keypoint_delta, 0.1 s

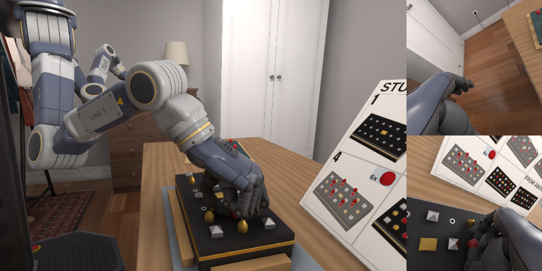R 49 201 315, 0 100 0, 97 0 -24, 3, tips 18 33 106, 18 59 108, 7 44 67, -10 41 60, -21 40 54. L -336 54 1105, 1 100 -1, -85 0 -52, 96, tips 15 12 123, 21 -106 124, 4 -106 125, -13 -107 122, -28 -104 102. Base. Camera 248, 0 21 98, 100 0 0

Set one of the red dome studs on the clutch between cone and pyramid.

R501501500495500501503500499t500497501i500503500m500500500r500500499l500500500 L500500500 B500500500
